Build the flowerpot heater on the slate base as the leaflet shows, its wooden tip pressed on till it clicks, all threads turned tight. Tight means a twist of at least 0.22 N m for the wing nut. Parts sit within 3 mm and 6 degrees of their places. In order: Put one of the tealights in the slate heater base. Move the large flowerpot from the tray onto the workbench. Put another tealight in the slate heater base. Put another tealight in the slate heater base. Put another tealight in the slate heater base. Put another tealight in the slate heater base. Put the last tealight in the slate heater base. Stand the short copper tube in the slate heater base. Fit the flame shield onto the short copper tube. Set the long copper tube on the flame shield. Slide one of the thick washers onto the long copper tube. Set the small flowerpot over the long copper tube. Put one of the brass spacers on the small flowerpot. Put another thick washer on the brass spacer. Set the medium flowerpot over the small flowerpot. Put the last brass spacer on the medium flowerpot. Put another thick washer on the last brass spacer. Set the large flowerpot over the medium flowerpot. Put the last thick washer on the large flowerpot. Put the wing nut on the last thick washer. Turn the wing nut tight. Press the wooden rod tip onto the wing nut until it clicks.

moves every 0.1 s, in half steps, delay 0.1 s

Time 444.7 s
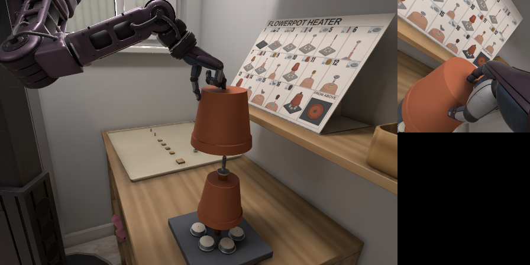C522 R509533392514599502598486516028t514512605i513567605m505538552r492535547l482535542e418516375

R506536453
R501556486
R498568505
R498568513
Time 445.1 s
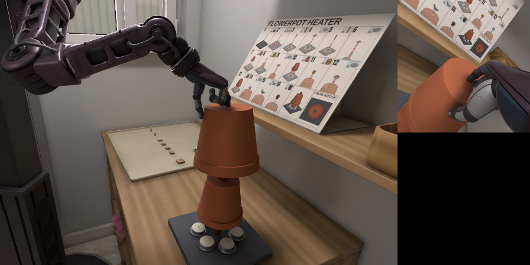C522 R511543383514599502598486516028t514512605i513567605m505538552r492535547l482535542e418519377

R497568511
R497568506
R498568504
R498564504
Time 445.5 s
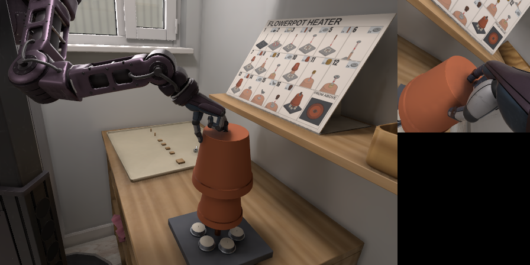C522 R511559385514599502598486516028t514512605i513567605m505538552r492535547l482535542e416526382

R497546502
R497526502
R498514504
R497510502
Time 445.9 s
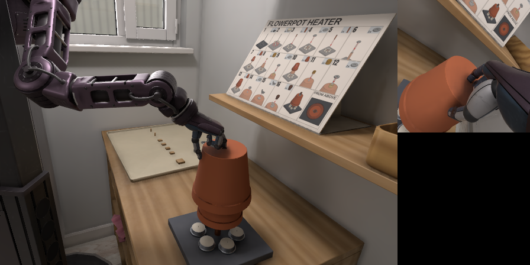C522 R511568385514599501598486516027t514512605i513567605m505538552r492535547l482535542e416529385

R498508501
R499506503
R499504503
hold
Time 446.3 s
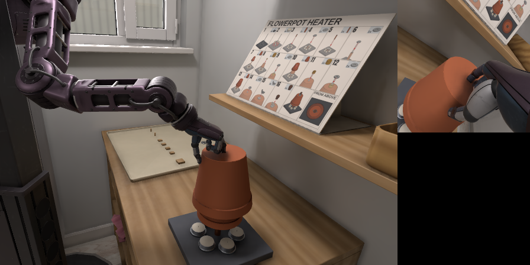C522 R511571385514599501598486516027t514512605i513566605m505538552r492535547l482535542e416530386

R497496502
hold
hold
hold
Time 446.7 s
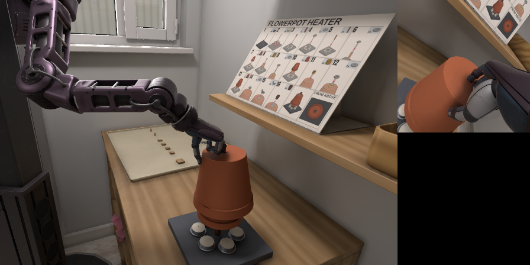C522 R511572385514599501598486516027t514512605i513566605m505538552r492535547l482535542e416530386

hold
R495494503
hold
hold
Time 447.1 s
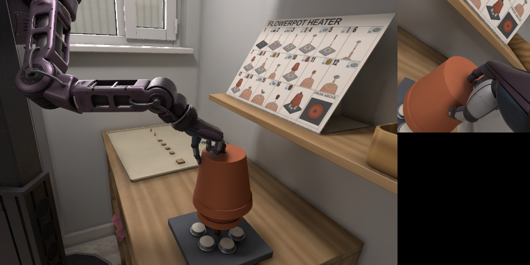C522 R511571385514599501598486516027t514512605i513566605m505538552r492535547l482535542e416530386

R498494504501500497500
hold
hold
R497496502500500500500t500512498i500492499
